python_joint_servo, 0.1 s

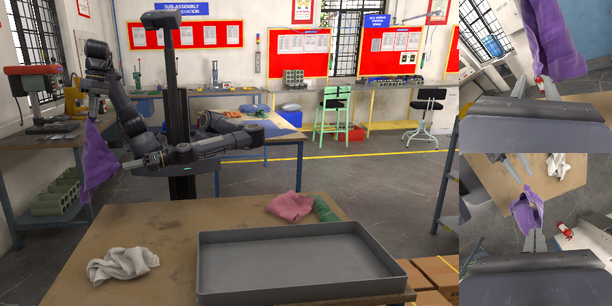R joints -16 15 2 73 148 -93 120, 474 -241 471, 14 -17 -98, 95 -24 18, 2. L joints 28 81 66 102 11 4 -131, 506 -142 274, 25 -96 -9, -87 -18 -46, 36. Torso joints 580. Base. Camera 1581 164 665, -95 7 -32, 9 100 -3
right.servo_j([-0.283, 0.263, 0.040, 1.273, 2.588, -1.625, 2.102])
right.gripper.move(0.002)
left.servo_j([0.495, 1.412, 1.156, 1.774, 0.194, 0.063, -2.290])
left.gripper.move(0.036)
torso.move(0.580)
base.move(0.000, 0.000, 0.000)

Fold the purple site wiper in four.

right.servo_j([-0.283, 0.263, 0.040, 1.272, 2.588, -1.625, 2.104])
right.gripper.move(0.000)
left.servo_j([0.491, 1.417, 1.158, 1.764, 0.190, 0.068, -2.292])
